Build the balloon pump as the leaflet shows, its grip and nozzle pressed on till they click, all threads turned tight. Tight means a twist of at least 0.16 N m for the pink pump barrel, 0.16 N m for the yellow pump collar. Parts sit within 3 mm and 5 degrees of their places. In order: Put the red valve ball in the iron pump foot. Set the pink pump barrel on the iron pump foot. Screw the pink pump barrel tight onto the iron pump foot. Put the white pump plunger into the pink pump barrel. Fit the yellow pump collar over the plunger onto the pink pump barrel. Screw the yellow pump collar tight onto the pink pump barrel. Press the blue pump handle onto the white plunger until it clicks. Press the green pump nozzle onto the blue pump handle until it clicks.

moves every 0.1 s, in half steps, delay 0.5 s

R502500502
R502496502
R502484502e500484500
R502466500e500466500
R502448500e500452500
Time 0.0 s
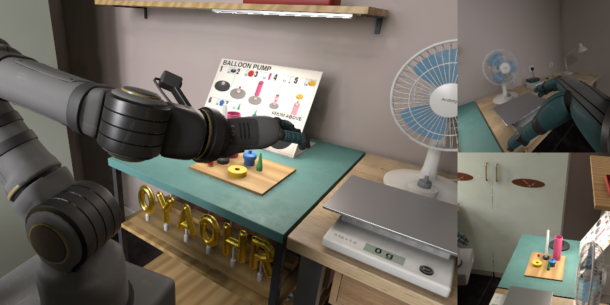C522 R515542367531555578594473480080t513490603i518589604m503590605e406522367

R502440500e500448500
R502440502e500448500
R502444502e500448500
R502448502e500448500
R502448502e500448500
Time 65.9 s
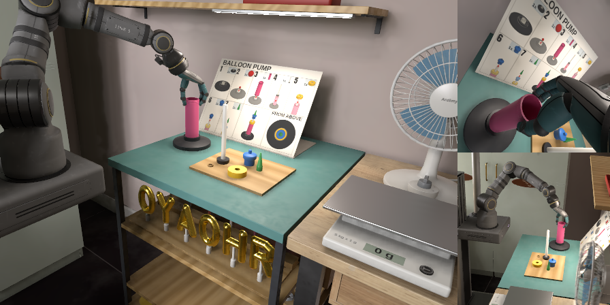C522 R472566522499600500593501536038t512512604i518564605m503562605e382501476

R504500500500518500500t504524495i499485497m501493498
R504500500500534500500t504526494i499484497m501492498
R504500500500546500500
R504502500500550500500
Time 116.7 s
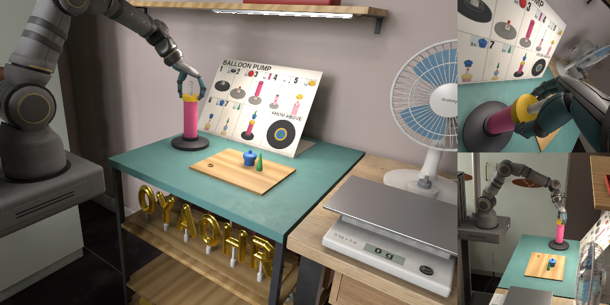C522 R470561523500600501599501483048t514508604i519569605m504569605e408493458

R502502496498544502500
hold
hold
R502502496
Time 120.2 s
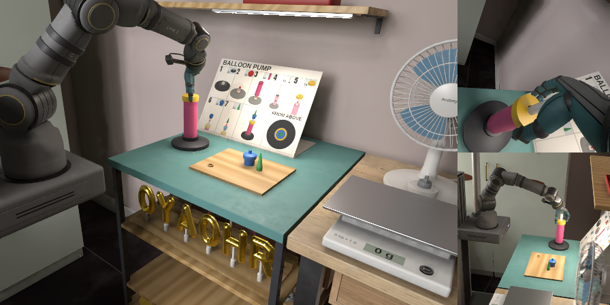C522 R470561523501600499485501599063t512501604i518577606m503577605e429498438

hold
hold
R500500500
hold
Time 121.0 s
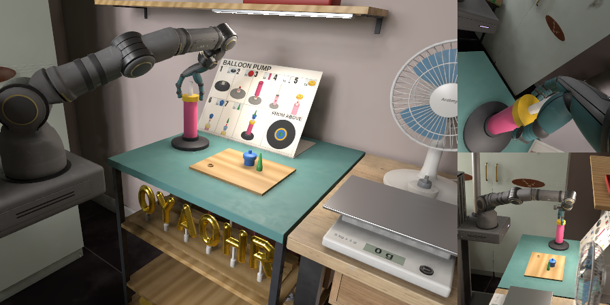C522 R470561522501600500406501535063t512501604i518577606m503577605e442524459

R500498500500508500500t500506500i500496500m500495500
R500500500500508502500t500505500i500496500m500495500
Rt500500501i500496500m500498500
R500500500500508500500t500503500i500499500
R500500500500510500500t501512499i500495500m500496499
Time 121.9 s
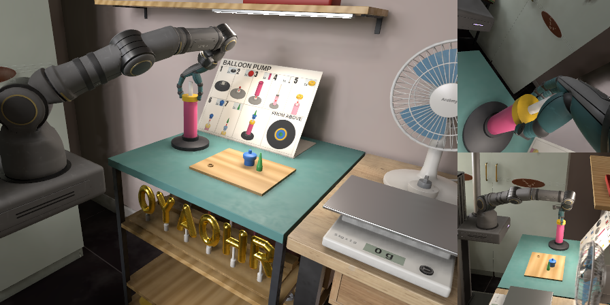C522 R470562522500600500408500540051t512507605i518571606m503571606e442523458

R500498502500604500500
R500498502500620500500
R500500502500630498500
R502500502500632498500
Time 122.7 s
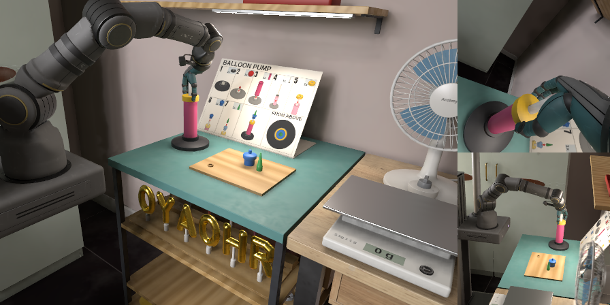C522 R470562522500600499463501593048t513509604i518570605m504570605e436505440

R504502500500610498500
R506502500500612498500
R508500498498616498500
R508500498498624498500
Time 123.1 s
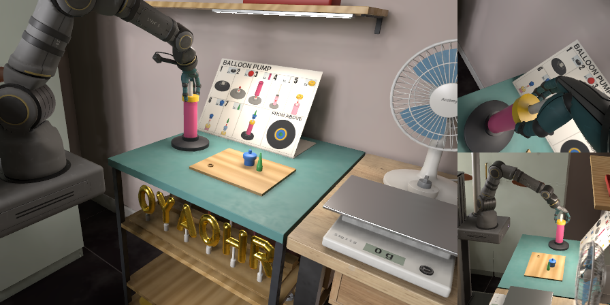C522 R470562523500600499541501591048t513509604i518569605m504570605e417491440

R508500498498630498500e521534575
R506500498498632496500t499523496i499488499m500493499e531548585
R506500496496634498500
R506500496496634498500
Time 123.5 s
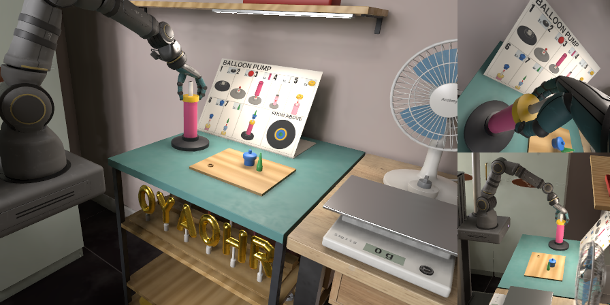C522 R470562523499600500589501545048t513509604i518570605m504570605e405488447

R504500494498630500500
R502500494498620500500
R500500494498598500500
R500500494498562502500
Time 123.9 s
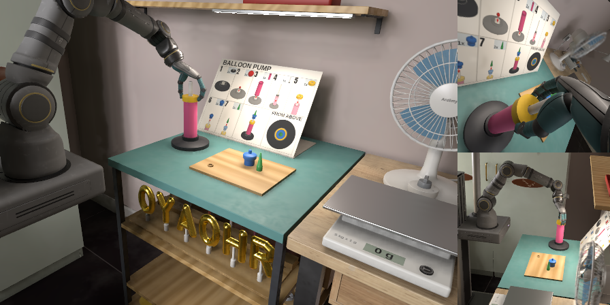C522 R470562523499600501595501470048t513508604i518569605m504569605e408493459

R500500494498528502500
hold
Rt503523496
hold
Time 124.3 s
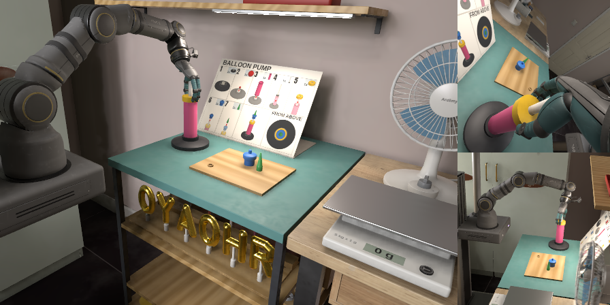C522 R470562523500600501548501412048t511508604i518569605m503569605e415508475

R500498498500500500500
hold
hold
hold
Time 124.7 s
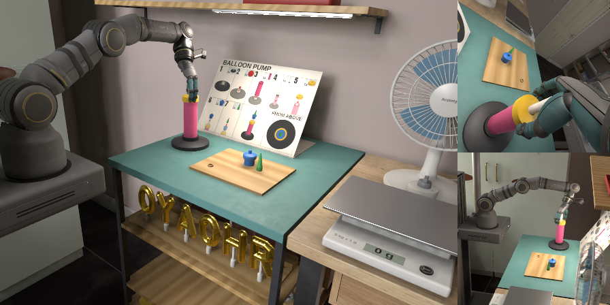C522 R470562523500600500530500405048t511508604i518569605m503570605e418517480

R500498498500500500500
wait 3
R502500496500496502500t503520497i500490499m500494499
R502500496500492502500t501508500i500496500m500497500
R502500496498478502500t499500500i500501500m500501500
R504500496498458500500t499499500
R504500498500426500500t499499500i500502500m500502500
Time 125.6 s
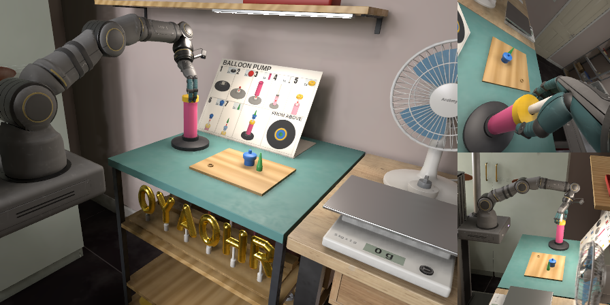C522 R470562523501600501530500405048t512509604i518569605m503570605e418517480

R502498498500396500500t499499500i500503500m500503500
R498498498500378500500t499497500i500505500m500505500
R498498500500370500500t499495500i500506500m500506500
R498500500500368502500m500504500
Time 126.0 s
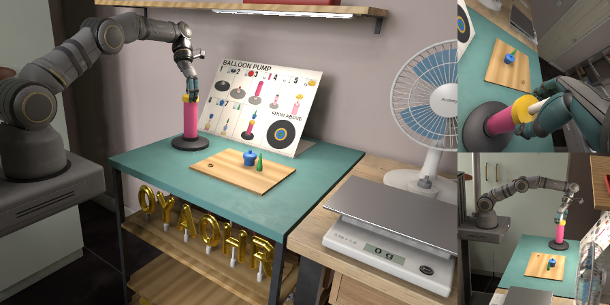C522 R470562522500600500538500407051t513506604i518570605m503570605e418515479

R498500502502368502500t500499500
R498500502502370502500t500501500
R498498502502372502500t500502500
R498498500502380500500
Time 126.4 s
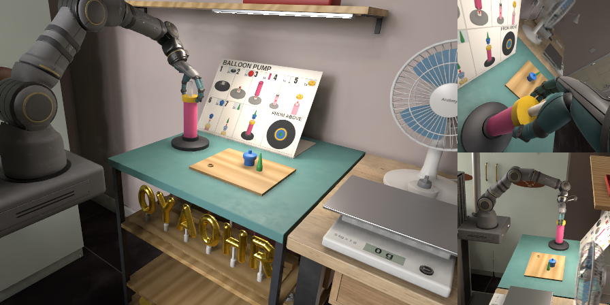C522 R471562522500600500584500445059t513502604i518573605m503574605e411501470

R500498500502388500500
R502498500502394500500
R504498502502394500500e564514456
R502496502504390502500
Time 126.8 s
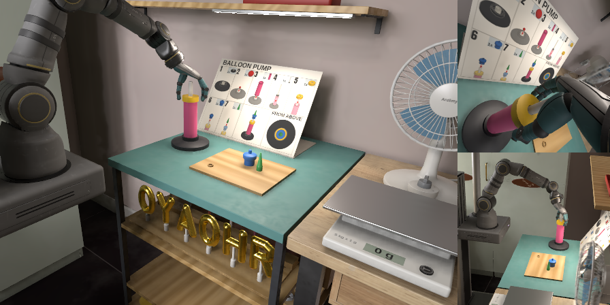C522 R470562523499600499597501522064t512500604i518577605m503577605e405490454

R502494502504384504500
R500492502506376504500
R500494502504372504500
R502496498504370504500
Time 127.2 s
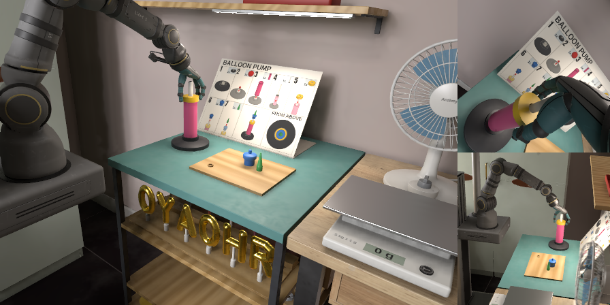C522 R470563522500600498561502579063t512501604i518577605m503577605e408488445

R502498496502370502500
R502500496502372502500
R502502498500382502500
R502502498500400500500
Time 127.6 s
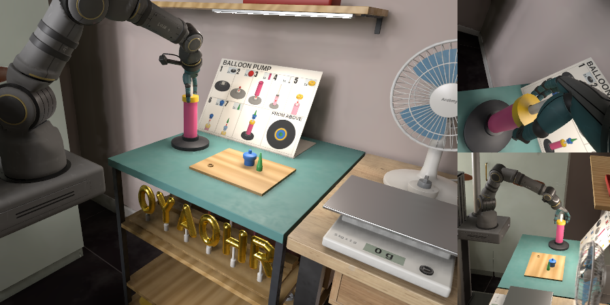C522 R470562523501600499495501600063t512501604i518577605m503577605e423494439

R500502498500438500500
R498500498500470500500
R498500498498492500500
hold
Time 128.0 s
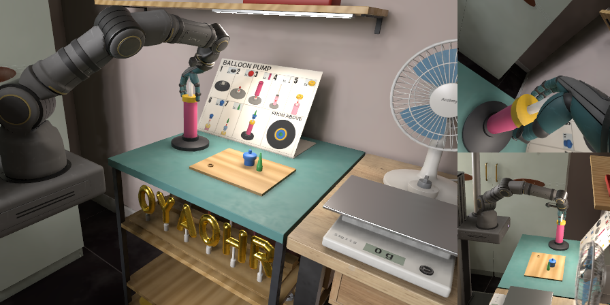C522 R470562522501600501425500566063t512501604i518577605m503577605e440511445

hold
R500498500500502500500t500504500i500497500m500497500
R500498500500504500500t500506500i500495500m500495500
R500498500500506500500m500495500
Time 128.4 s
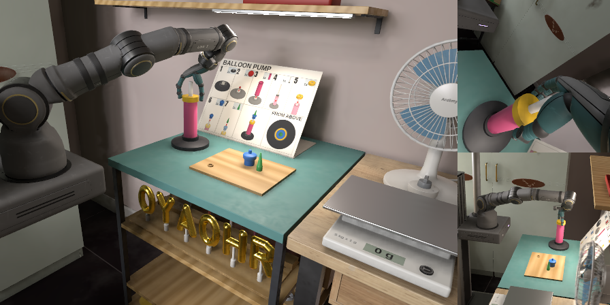C522 R470562522500600501406500535063t512501604i518577605m503577605e442523459

R500500500500508500500t500505500i500495500m500495500
R500500500500508500500t500505500i500495500m500495500
R500498500500508500500t500505500i500495500m500495500
R500498500500508500500i500498500m500499500
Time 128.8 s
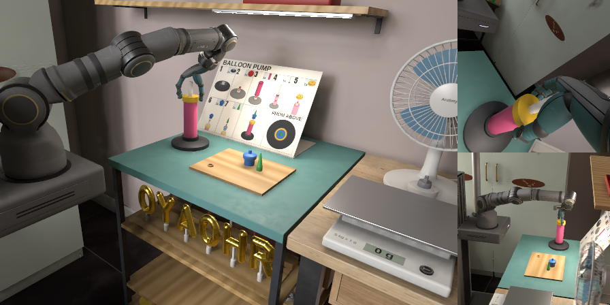C522 R470562522500600500407500536060t512503604i518575605m503575605e442524460

R502498500500510500500t501513499i499493499m500497499
R502500500500520500500t502521498i499488499m500494499
R500500500500532500500t502521497i499487499m500493499
R500498500500556500500t502522497i499485499m500491499
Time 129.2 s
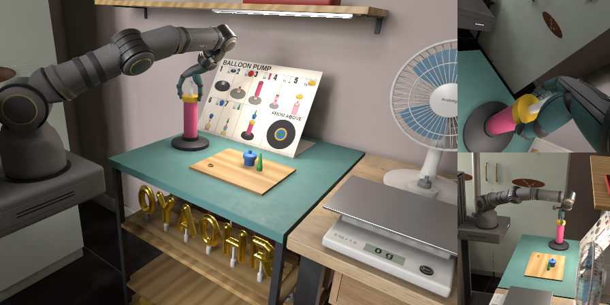C522 R470562522500600500408500540051t512507604i518571605m503571605e442522458

R500498502500580500500i499485498
R500498502500604500500
R500500502500620500500t500522496
R502500502500628500500
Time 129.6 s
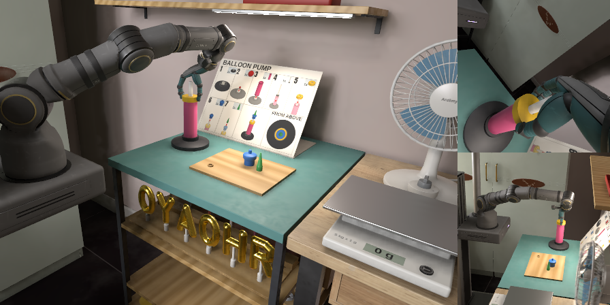C522 R470562522500600500411500545049t513509604i518570605m503571605e442520456

R502502502500632498500
R504504502498632498500
R506504500498632498500
R506502500500622498500
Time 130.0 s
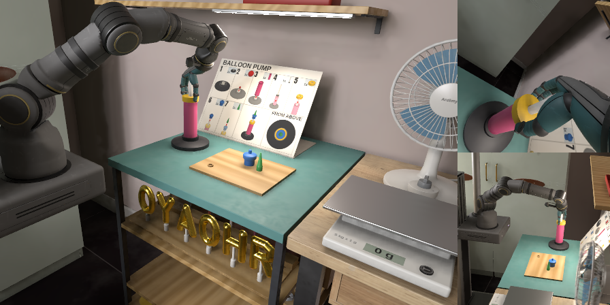C522 R470562522500600499446501584048t513509605i518569605m503569605e439509444

R506502498500612498500
R506502498500606500500
R506502498500610500500
R506502498498616498500
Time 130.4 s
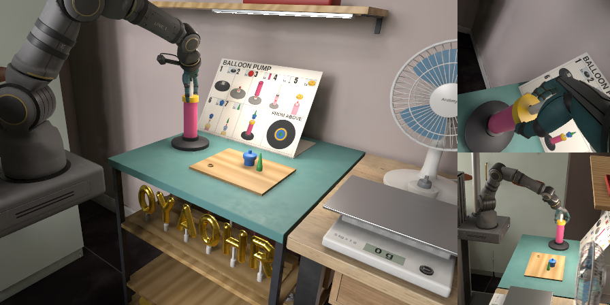C522 R470562523500600499522501597048t513509604i518569605m503569605e421493439

R508502498498624496500
R508500496496628496500
R506500496498632498500
R506502494498634498500i500488499e536562592
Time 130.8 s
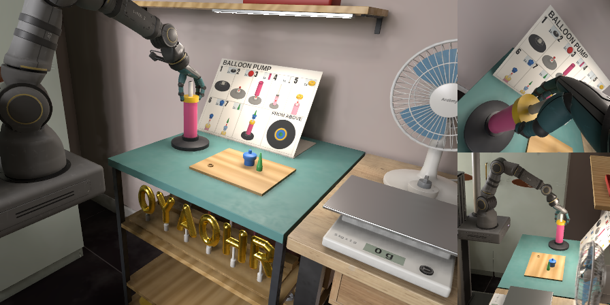C522 R470562523499600500579501561048t513509604i518569605m503569605e407488446

R504502494498634500500
R502502494496632500500
R502500494496622502500
R500500496498602500500
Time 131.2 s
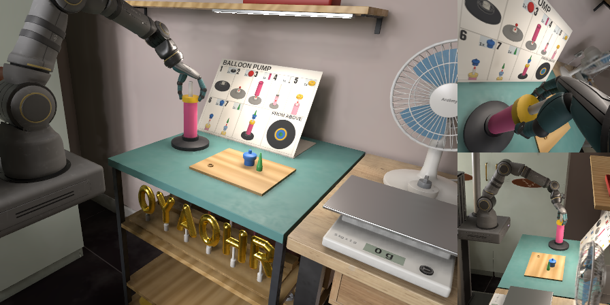C522 R470562523499600501600501492048t513508604i518568605m503569605e405491456

R500502494498566502500
hold
R500500496
hold
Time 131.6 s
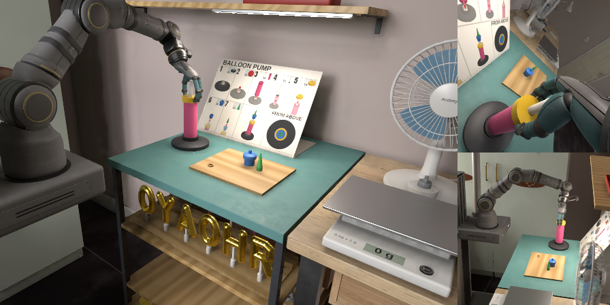C522 R470562523500600501563501422048t512507604i518568605m503568605e412503471

hold
hold
R500498498500500500500
hold
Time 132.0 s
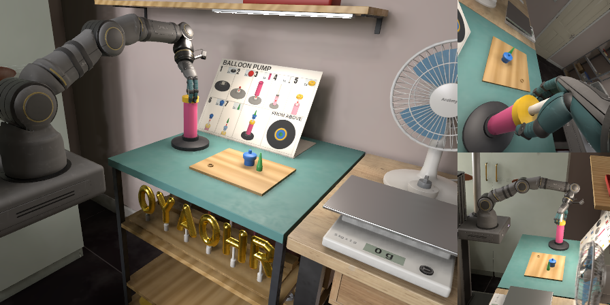C522 R470562522500600500530500405048t511508604i518568605m503568605e418517480

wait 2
R500498498500500500500
hold
Rt503524496i499489498m501494498
hold
Rt503522497i499490499m500494499
R502500496500498502500t501510500i499495500m500497500
R502500496500494502500t500499500i500500501m499500500
R502500496500480502500t500499500i500501500m500501500
R502500496500464502500t500499500i500502500m500502500
R502500498500434500500t499499500i500502500m500503500
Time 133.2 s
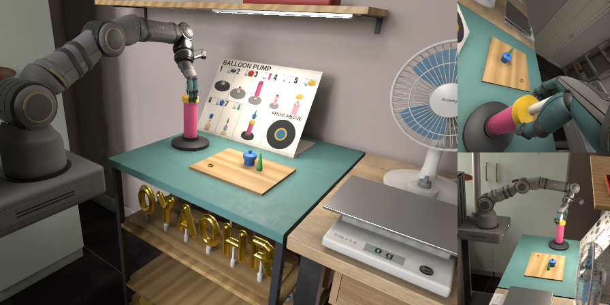C522 R470562522501600500529500404048t512508604i518568605m504569605e418517480

R500500500500406500500t499497500i500504500m500504500
R498498500500382500500t499496500i500507500m500506500
R498498500500372500500
R500498500500370500500t500499500
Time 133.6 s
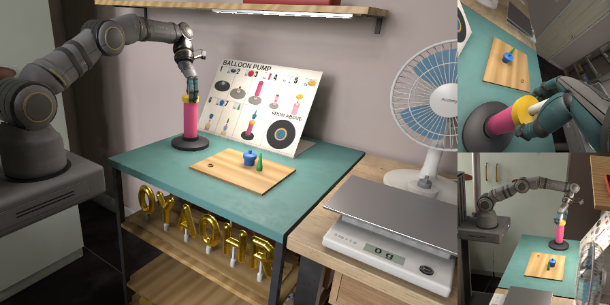C522 R471562522500600500533500406051t512505604i518569606m503569605e417516480

R500500502502370500500t501501500
R498500502502370502500
R496500502502370502500
R498500500502378502500
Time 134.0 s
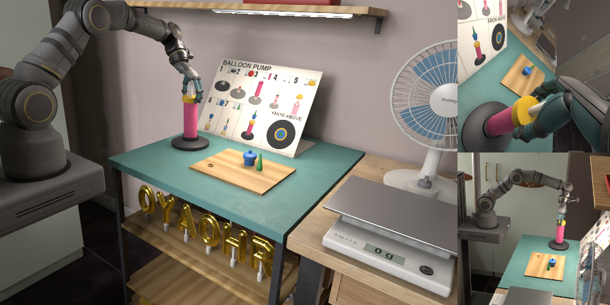C522 R471563522500600500568500426057t512502604i518572606m503573605e411502471

R500500500502388500500
R502500500502396500500
R502500502502398500500
R504498502502394502500e576520461
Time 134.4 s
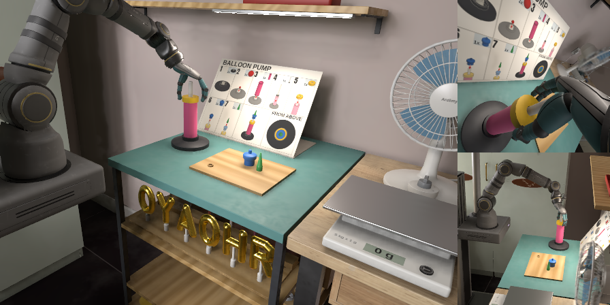C522 R471562523500600499600501507063t512501604i518577606m503577605e405490455

R502496504504388502500
R502494502504378504500
R500494502504372504500
R502494500504370504500
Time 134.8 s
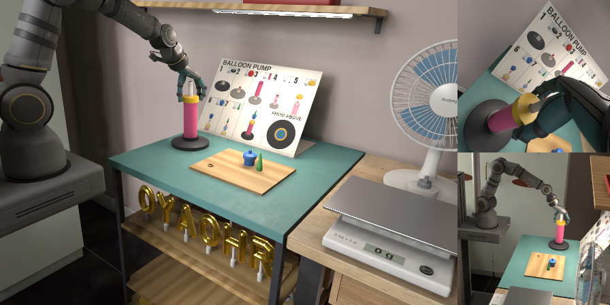C522 R470563522500600499576501565063t513501604i518577606m503577605e407488446

R502496498504370504500
R502500496502370504500
R502502496500378502500
R502504496500392502500
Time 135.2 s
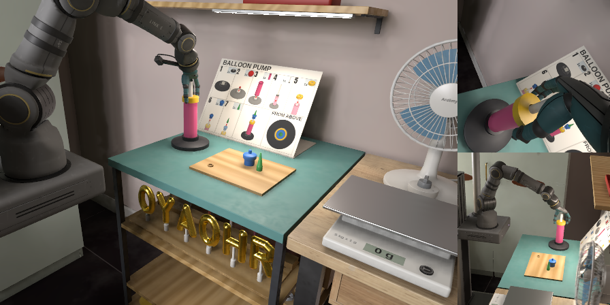C522 R470563522502600498512502599063t513501604i518577606m503577605e420492440

R500502498500424502500
R498502498498458502500
hold
hold
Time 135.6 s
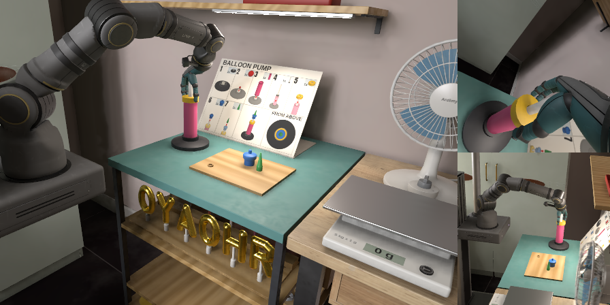C522 R470562522501600500437500578063t513501604i518577606m503577605e438508445

hold
R500498500500504500500t500502500i500501500m500499500
Rt500506500i500497500m500495500
R500498500502506500500
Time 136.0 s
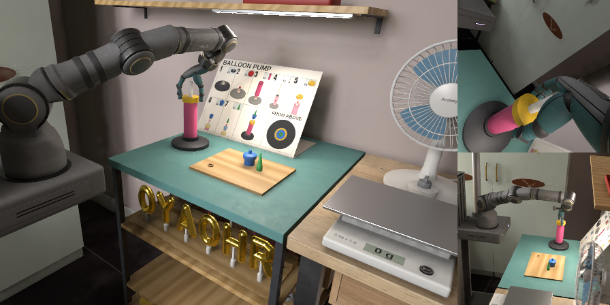C522 R470562522500600501407499537063t513501604i518577606m503577605e442523459

R500500500500506500500t500505500m500495500
R500500500500508498500t500505500i500497500m500495500
R500500500500508498500t500505500i500497500m500495500
R500498500500508500500t500499500m500500499
